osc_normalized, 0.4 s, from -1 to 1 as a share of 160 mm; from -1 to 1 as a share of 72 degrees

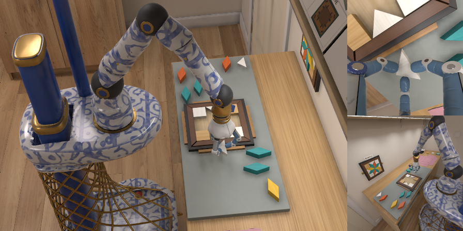R 431 -151 871, 0 0 -100, 50 -86 0, 24, tips 0 -21 132, 17 9 133, -17 9 133. Base. Camera 283 -1316 2230, 0 70 -71, 100 -6 -7

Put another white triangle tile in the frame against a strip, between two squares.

[0.254, 0.537, -0.005, 0.000, 0.000, 0.000, 0.87, 0.000, 0.000, 0.000, -0.006, -0.001, -0.006, 0.001, -0.006, -0.006, 0.000, 0.000, 0.000]
